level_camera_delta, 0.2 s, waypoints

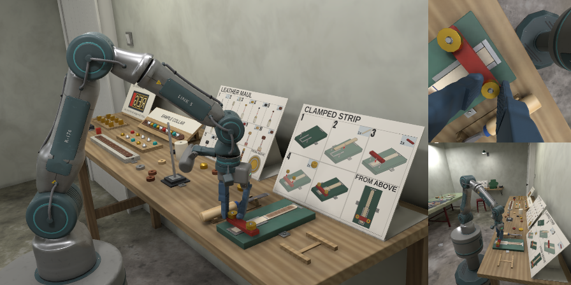R -13 564 1124, -9 100 3, -94 -9 32, 27. Camera 1434, -3 30 95, 100 9 0

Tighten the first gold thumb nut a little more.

R503500504501541500488
